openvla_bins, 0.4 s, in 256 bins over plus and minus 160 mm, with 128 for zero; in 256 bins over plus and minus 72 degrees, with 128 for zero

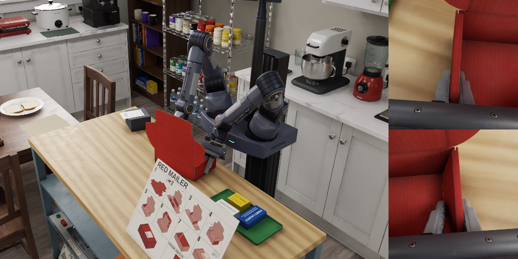R -126 100 1963, -37 93 0, -78 -31 55, 26. L 47 180 1848, -37 93 2, -77 -32 55, 9. Base. Camera 1075, 2 -88 -48

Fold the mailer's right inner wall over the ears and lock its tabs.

127 127 127 128 127 128 14 128 128 128 128 128 128 0 128 128 128
